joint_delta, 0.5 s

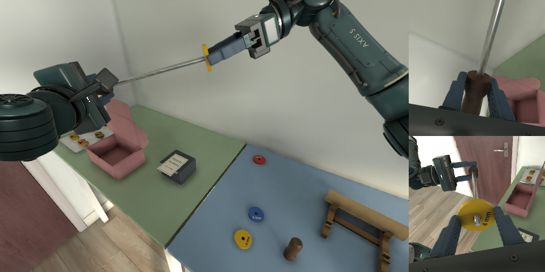R joints 92 35 -53 79 -54 77 -37, 505 -63 524, 1 90 -43, 100 -1 0, 50. L joints 133 52 -120 136 -157 72 26, 510 180 463, 99 -3 -10, -10 -24 -97, 31. Torso joints 500. Base. Head -6 34. Camera 117 -9 586, 82 -8 -57, -10 -100 0

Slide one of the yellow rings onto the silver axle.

R499488495504492487506490 L499501501500500500503469 B500500500
